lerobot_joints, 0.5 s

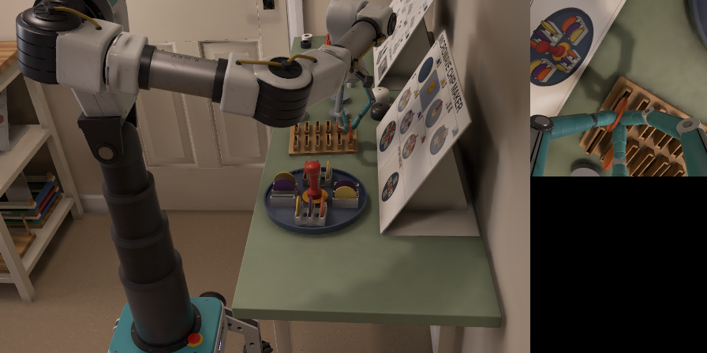R joints 74 5 -82 71 -105 84 63, 519 173 923, 0 13 -99, -100 -2 -1, 2, tips 0 -9 200, 5 4 199, -5 4 200. Torso joints 430. Base. Camera 498 -1119 1680, -12 81 -57, 99 9 -9
{"j1.pos": 74.1, "j2.pos": 4.6, "j3.pos": -82.0, "j4.pos": 70.5, "j5.pos": -104.7, "j6.pos": 83.7, "j7.pos": 63.1, "grip.pos": 1, "thumb_x.pos": 0.0, "thumb_y.pos": -9.2, "thumb_z.pos": 199.7, "index_x.pos": 5.2, "index_y.pos": 3.7, "index_z.pos": 199.4, "middle_x.pos": -4.6, "middle_y.pos": 3.7, "middle_z.pos": 199.9, "t1.pos": 430.3, "forward.pos": 0.0, "left.pos": 0.0, "turn_left.pos": 0.0}

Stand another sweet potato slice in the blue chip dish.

{"j1.pos": 77.0, "j2.pos": 8.8, "j3.pos": -81.5, "j4.pos": 74.0, "j5.pos": -100.3, "j6.pos": 87.4, "j7.pos": 42.9, "grip.pos": 0, "thumb_x.pos": 0.0, "thumb_y.pos": -2.9, "thumb_z.pos": 197.9, "index_x.pos": -0.8, "index_y.pos": -0.3, "index_z.pos": 196.5, "middle_x.pos": 3.0, "middle_y.pos": -1.6, "middle_z.pos": 197.0, "t1.pos": 430.4, "forward.pos": 0.0, "left.pos": 0.0, "turn_left.pos": 0.0}
